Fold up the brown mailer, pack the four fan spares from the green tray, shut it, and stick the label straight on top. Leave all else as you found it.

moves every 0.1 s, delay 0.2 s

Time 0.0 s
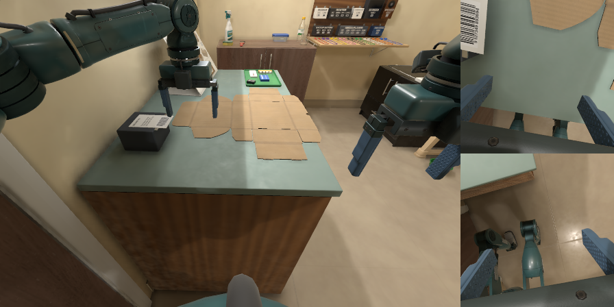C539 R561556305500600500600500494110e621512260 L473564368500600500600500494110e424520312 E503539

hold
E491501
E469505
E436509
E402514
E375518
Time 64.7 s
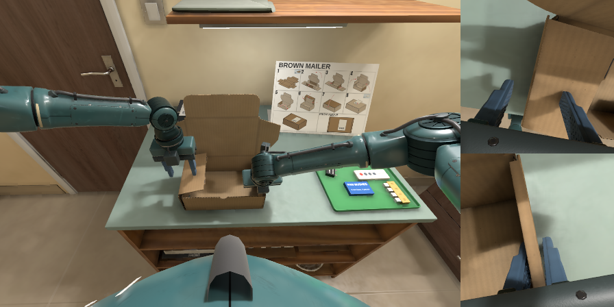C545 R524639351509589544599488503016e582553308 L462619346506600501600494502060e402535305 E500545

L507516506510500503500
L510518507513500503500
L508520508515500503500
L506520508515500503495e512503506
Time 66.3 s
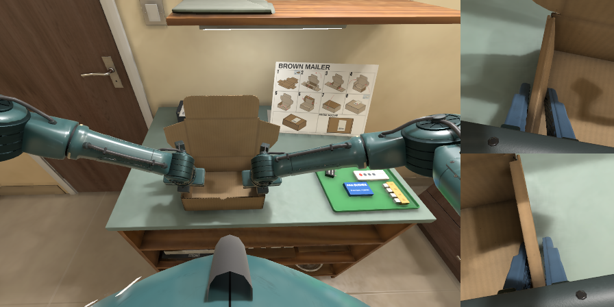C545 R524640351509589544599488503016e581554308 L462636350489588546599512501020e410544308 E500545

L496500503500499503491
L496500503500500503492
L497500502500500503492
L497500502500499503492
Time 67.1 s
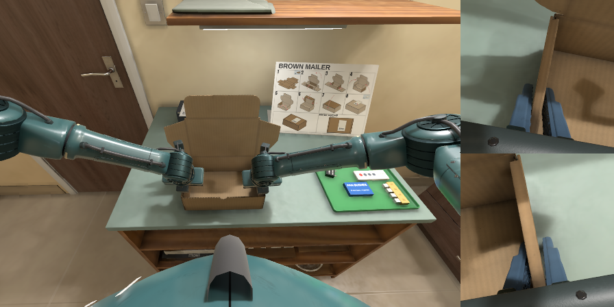C545 R524640351509589544599489503016e582554308 L462636351490588546599511501013e409543308 E500545

hold
hold
hold
L495503502500499504510
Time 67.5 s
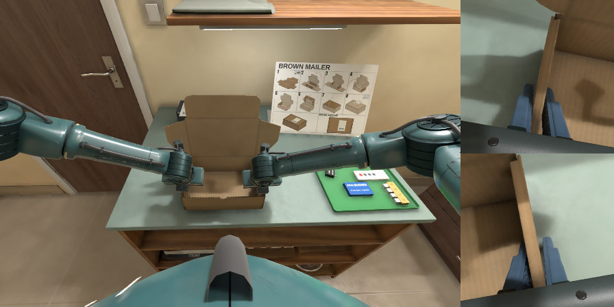C545 R524640351509589544599489503016e582554308 L462636351490589545599511501013e409543308 E500545

L492505502500499504508
L492509502
L492513502e503509501
L493517502e502515500
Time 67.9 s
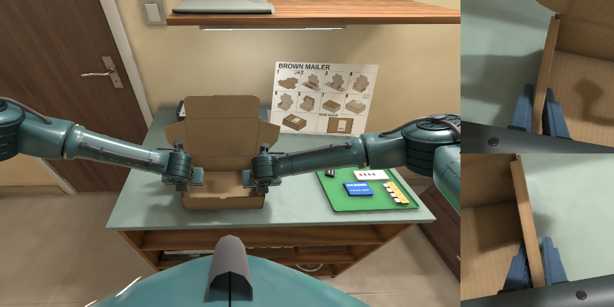C545 R524640351509589544599488503016e581554308 L461636351491589546599510501013e408544308 E500545

L496517501e501517499
L496517500
L496520500
L496519500
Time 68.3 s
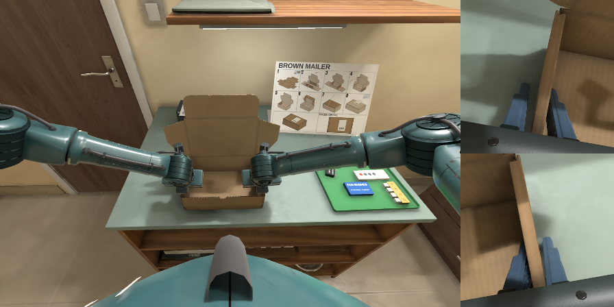C545 R524640351510589544599488502016e581554309 L461639351489588546599512501022e408548308 E500545

hold
hold
hold
hold
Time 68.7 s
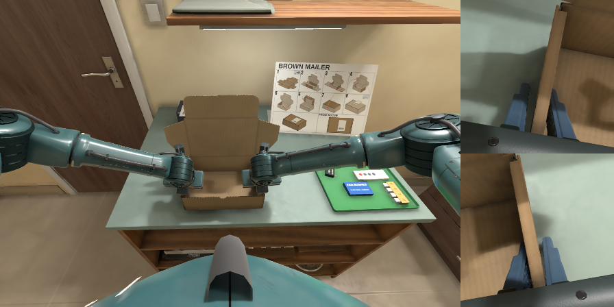C545 R524640351510589544599488502016e581554309 L461640351488589545599513502021e408549308 E500545

hold
R502509502502500499492 L497514501501500500488
R501508502502500501492 L498512501501500498479
R501507503502500503492 L501508502502500496500
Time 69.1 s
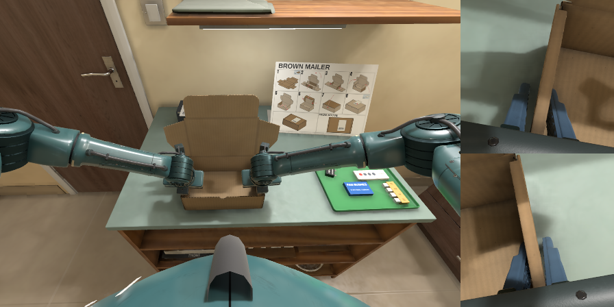C545 R524640351510589544599488502016e581554309 L461640351488589544599512501021e408549308 E500545

R502505505502500505493 L502504504503499495500
R507504510502501504494 L508501510503500496500
R513503516502501503495 L514499516503501497500
R519503518502501501495 L519499519503502499500
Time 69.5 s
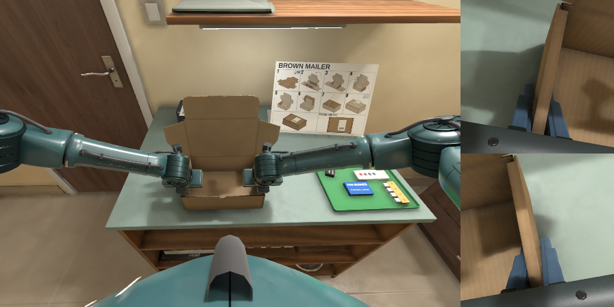C545 R523640351502590544600497502010e586554307 L462640351496590543600503502010e406549306 E500545

R521503519501501500495 L521499520502502501500e523501510
R518503516501501499500 L517500517502502501500e519499508
R512503512501501499500 L512500512
R506503506
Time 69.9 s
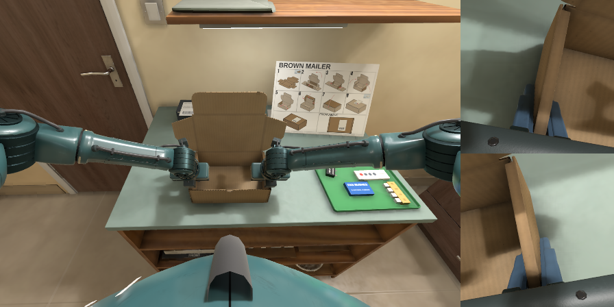C545 R530640358501590544600499500009e589553305 L469640359498590544600502500009e413550309 E500545

L503500502
R502503502
hold
hold
B501496500
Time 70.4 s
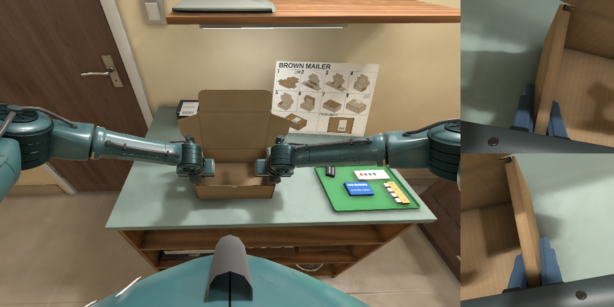C545 R532639360502589545600498500009e590553305 L471639361499590544600501500009e415550309 E500545

B503489500
B505480500
B507474500
B508470500
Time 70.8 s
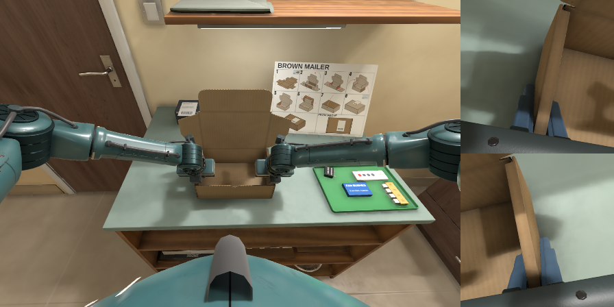C545 R533639360502589545600498500009e589553304 L472640361499589545600501500009e414550309 E500545

B509468501
B509468501
B508472500
B506476500
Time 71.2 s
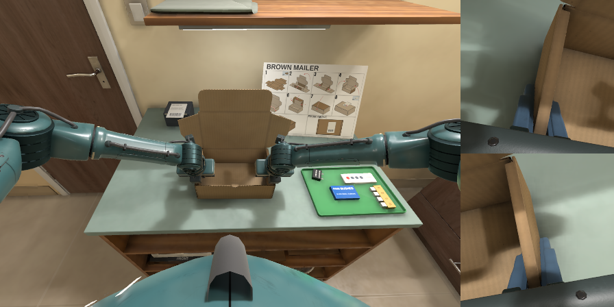C545 R532639360502590545600498500009e589553305 L471640361499590544600501500009e415550309 E500545

B504484500
B502492500
hold
hold
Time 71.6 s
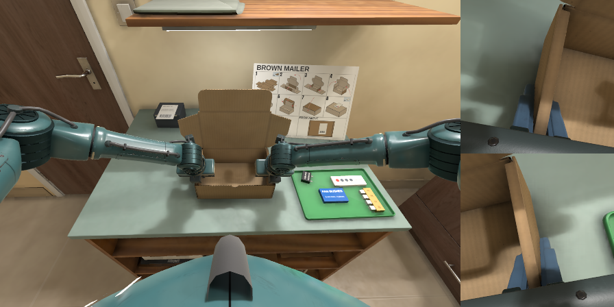C545 R532639360502589545600498500009e589553305 L471639361499590544600501500009e414550309 E500545

hold
hold
R500500500500500500500 L500500500500500500500
E490500
E468500
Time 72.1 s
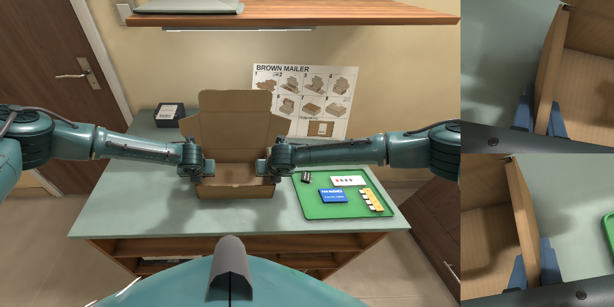C545 R533639360502589545600498500009e590553305 L472640361499590544600501500009e415550310 E500545

E442500
E430500
E440500
hold
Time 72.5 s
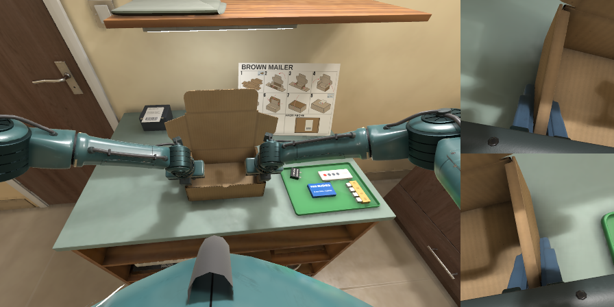C545 R519639363497589545599498511009e582553314 L458639357494590544599501511009e407550300 E494545

hold
hold
hold
hold
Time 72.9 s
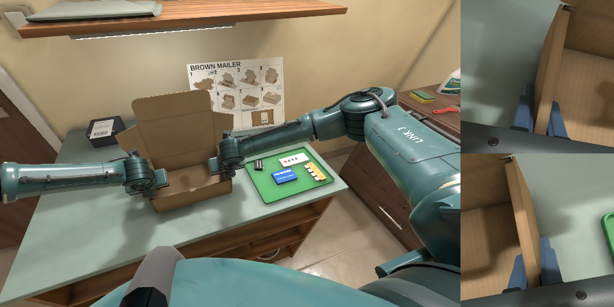C545 R492639364488589543595498530009e563553329 L434639346486590542595501531009e395550280 E482545

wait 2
R500501500500500500519 L500501500500500500519
hold
L500502500
hold
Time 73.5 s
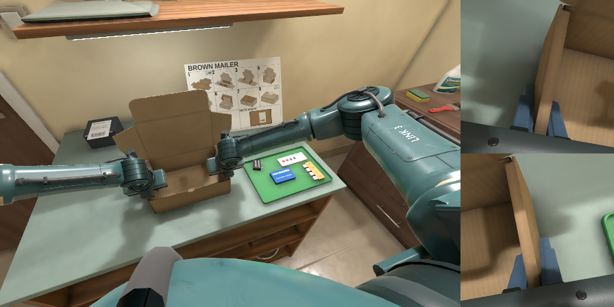C545 R491639364488590543595498531010e563553329 L433639346485590542595501531013e394550280 E482545

hold
hold
R501497499499500500500 L500498500
R501488497498500499500 L501490498
R503472494495500499507 L502477494
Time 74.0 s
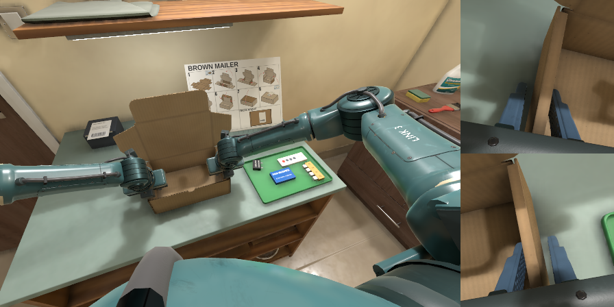C545 R491639364488590543595498531028e563553329 L433639346486590542595501531028e394550280 E482545

R507457489491500498500 L504463490
R517453490485501496521e517469499 L504454489500502500503e489470492
R530459494480501494500e521471497 L502450489500505500500e487466488
R542471500478505495510 L497450491499511499503e482468481
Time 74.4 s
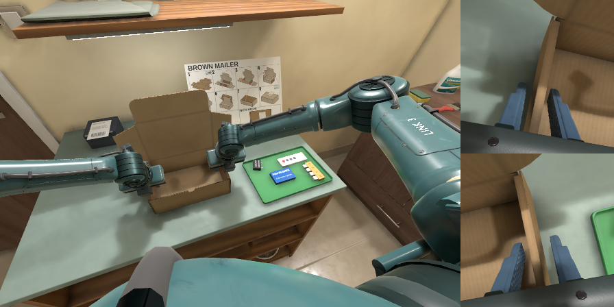C545 R494626361490594533595499531040e568543329 L434628343486590542595501531028e390541277 E482545

R550485505479513496500 L491450494498518497500e476473472
R552496511484523497504 L486450497498525496500e474474465
R549504514491533499500 L483451499499529495500
R545507516496540500503 L484452502501531494500
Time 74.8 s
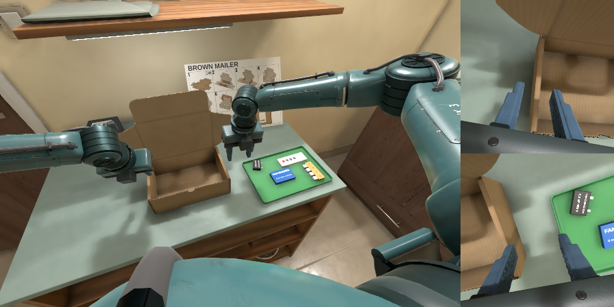C545 R509616361497600508597501522054e576538327 L433609340494590543599499516034e384532270 E482545

R544508517498543500500 L484454507504532493500
R543510517499544500503e519502491 L486458513509533492503
R543511516500544500500e518500491 L489462518513534491500
R543509516500543500500 L491464522516535490500
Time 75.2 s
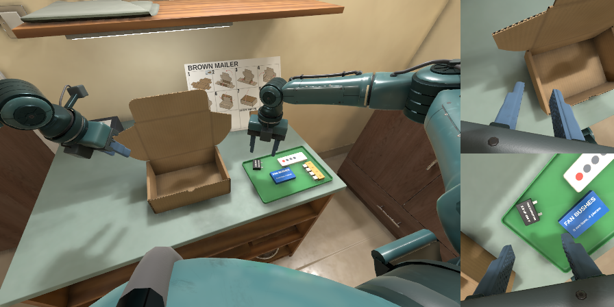C545 R528618367499600499595500468061e585540323 L426588341520589541596491473034e375527256 E482545

R540508516500541500500 L492465523516535489500
R534507513500535500500 L492465523516535489500
R525506509500525500500 L492467522516533490500
R514504505500514500503 L494472518515528491500
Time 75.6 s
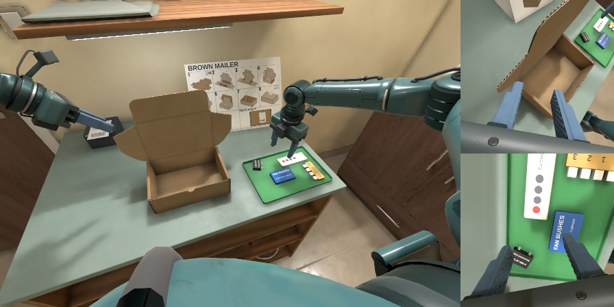C545 R548622374500600500552500415064e593542319 L421571351557572538564489424037e375536258 E482545

R506501503500506500500 L496479513511520493500
L497489508506511496500
L498495504
L499499501501501500500
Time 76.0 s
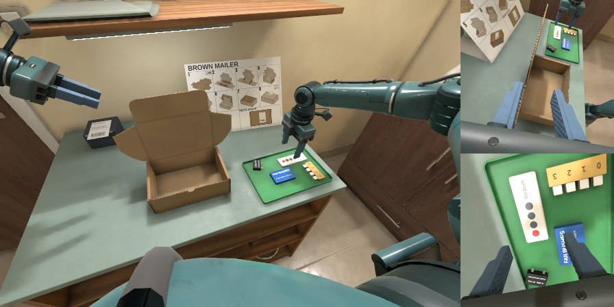C545 R553624376500600500535500407067e594543318 L419561357576559527534498406037e382538268 E482545

L500500500
hold
hold
hold
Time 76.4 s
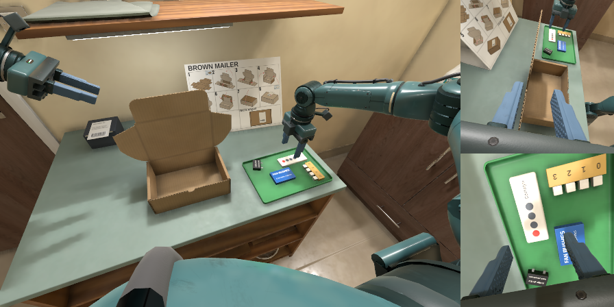C545 R553623376500600500536500407067e594543318 L419560358578557525530500405037e384538271 E482545

hold
hold
R500499498 L500499499
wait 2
L501500500
hold
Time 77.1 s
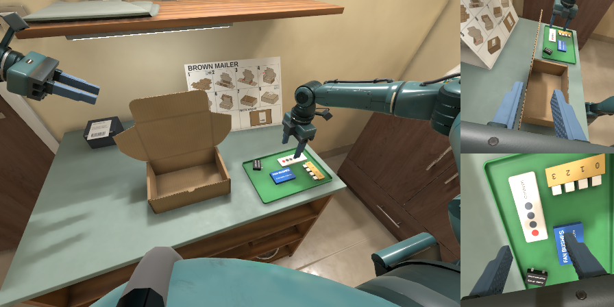C545 R553623376500600500536500407067e594542318 L419560358578557525531500405037e383538270 E482545

R501501500500500500497
R504507502
R508514505
R512523508
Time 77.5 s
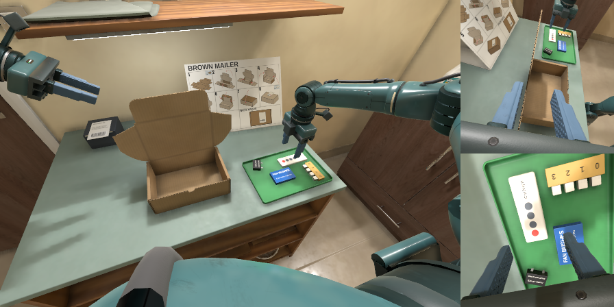C545 R553623376500600500536500407064e594542318 L419559358578557525530500405037e383538270 E482545

R515530509
R512530507
R506526504e491511505
R502520501e492507505
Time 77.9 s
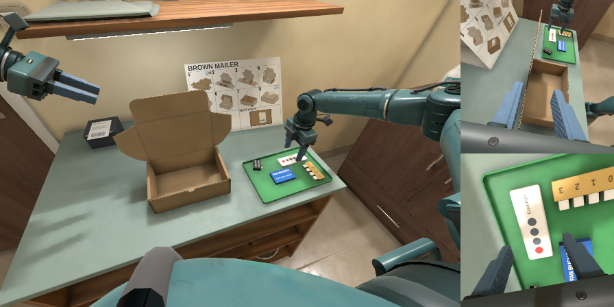C545 R558632378500600500536500407064e593547319 L419560358578557525530500405037e383538270 E482545

R501514500
R500508500
hold
R500500500
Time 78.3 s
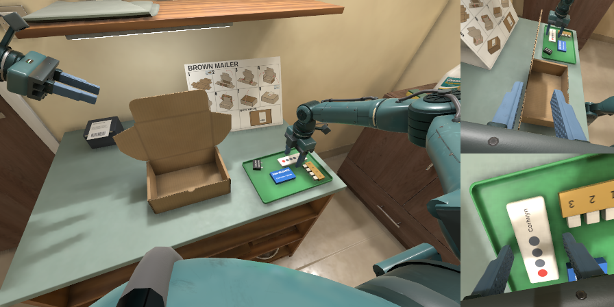C545 R560641379500600500536500407064e590550320 L419559358578557525530500405037e383538270 E482545

R500500500500500500460
R500500500500500500460
R500500500500500500460
hold
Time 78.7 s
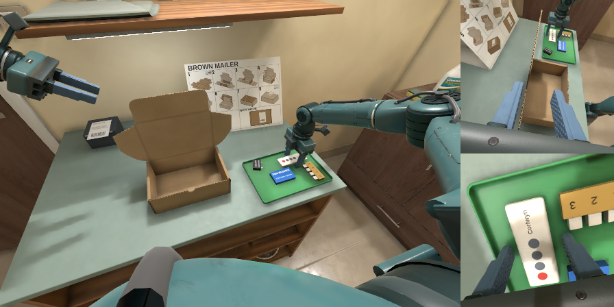C545 R560642379500600500536500407058e589551320 L419559358578557525530500405037e383538270 E482545

hold
hold
R500499500
R500491500
R500482500
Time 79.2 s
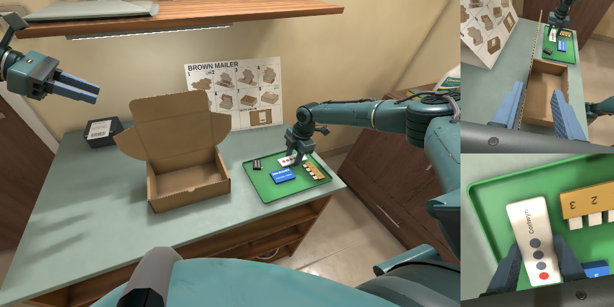C545 R560642379500600500536500407041e589551320 L419559358578557525530500405037e383538270 E482545

R500476500
R500477500
R500485500
hold
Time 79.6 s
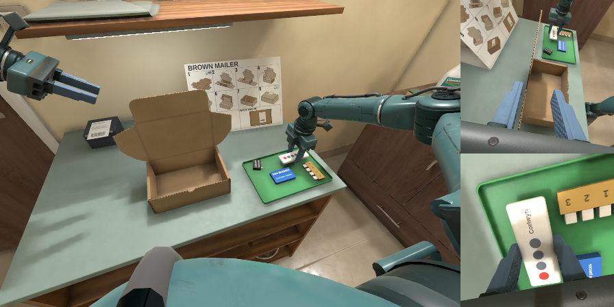C545 R560635379500600500536500407041e592548319 L419559358578557525530500405037e383538270 E482545

hold
hold
R499492499500499500500
R495483498500496500500
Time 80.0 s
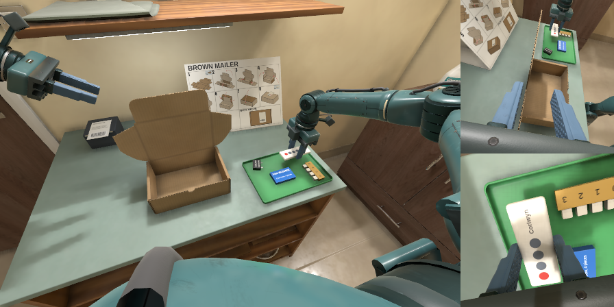C545 R560632379500600500536500407041e593546318 L419559358578557525530500405037e383538270 E482545

R485476495500487500500
R474475491500476499500
R462480487500466499500e492488506
R452487485500458500500e484490509 Le500496500
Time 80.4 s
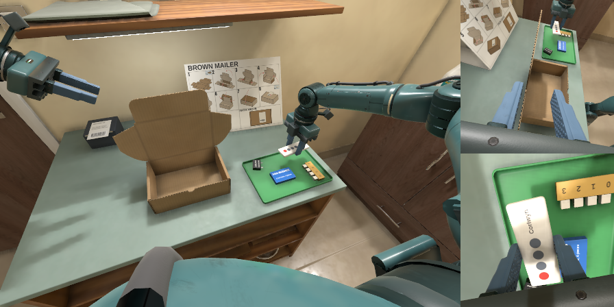C545 R556624378500600500548500412041e594544318 L419559358578557525530500405037e383538270 E482545

R447490484500454500500
R447491484500454500500
R447491483501454500500
R446491483501455500500
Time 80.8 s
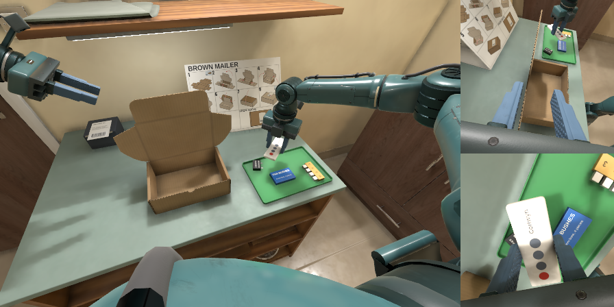C545 R536619372500600500590500456041e588541321 L419560358578557525530500405037e383538270 E482545

R445492484500461500500e467496513 Le500500499
R442494484500467500500e461495513
R440496485500479500500
R436498485500490500500
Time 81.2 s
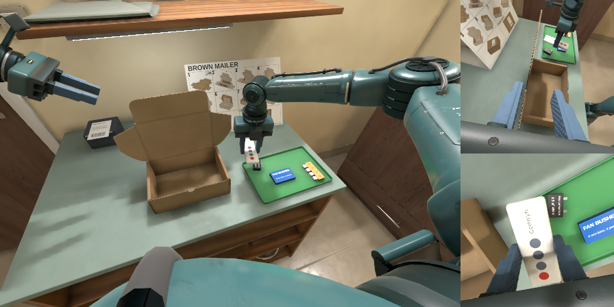C545 R509615364500600500598500521041e572539328 L419559358578557525530500405037e383538270 E482545

R433499486
R432500486e441503503
R432499485e439503497
R434500486e439504492
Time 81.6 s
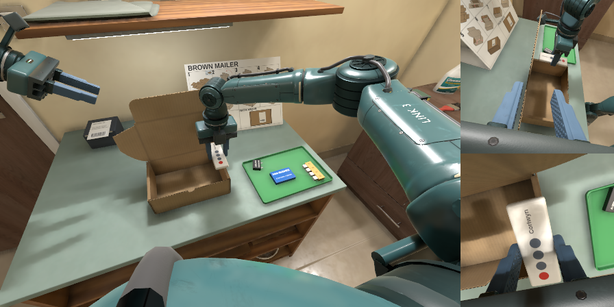C545 R481614358500600499595500530041e549541331 L419559358578557525530500405037e383537270 E482545

R438504486
R445511488
R460523492
R475534496
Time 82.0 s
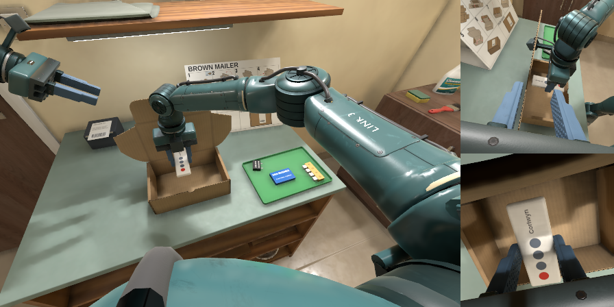C545 R458616353500600500595500530041e529543328 L419560358578557525530500405037e383538270 E482545

R488542498
R494544499
R498539500
R500530501
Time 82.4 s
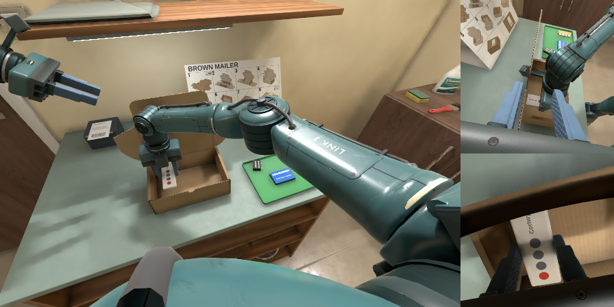C545 R447633351500600500595500530041e512556319 L419560358578557525530500405037e383538270 E482545

R500519501
R500511500500500500511
R500505500
hold
